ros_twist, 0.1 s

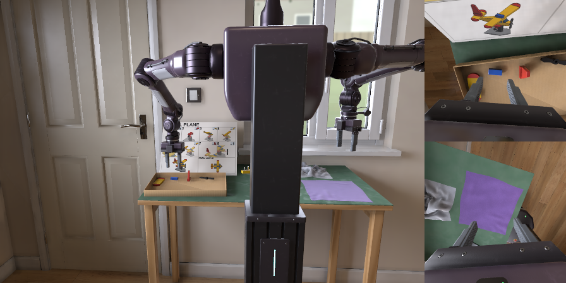R 366 -371 214, -1 0 -100, -94 -34 1, 76. L 492 418 79, -1 0 -100, -18 -98 1, 50. Base. Camera -915 117 514, 97 7 -21, 7 -100 -1

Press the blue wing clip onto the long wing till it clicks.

right_twist: {linear: {x: 0.000, y: 0.000, z: 0.000}, angular: {x: 0.00, y: 0.00, z: 0.00}}
right_gripper: {position: 0.076}
left_twist: {linear: {x: 0.000, y: 0.001, z: -0.010}, angular: {x: 0.00, y: 0.00, z: 0.00}}
left_gripper: {position: 0.050}
cmd_vel: {linear: {x: 0.000, y: 0.000}, angular: {z: 0.00}}
